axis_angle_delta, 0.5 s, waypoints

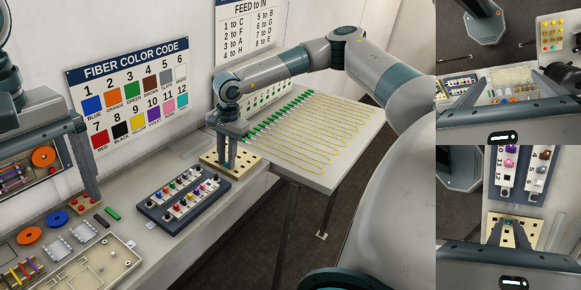R 578 -280 35, 0 0 -100, 100 3 0, 27. L 453 259 317, 0 0 -100, 0 100 0, 128. Base. Camera 98 319 627, 54 -63 -56, -76 -65 0

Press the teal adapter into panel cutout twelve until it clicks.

right position: 0.0 0.1 1.1; gripper: 0.1
left position: 0.0 0.0 0.0
base: 0.0 0.0 0.0
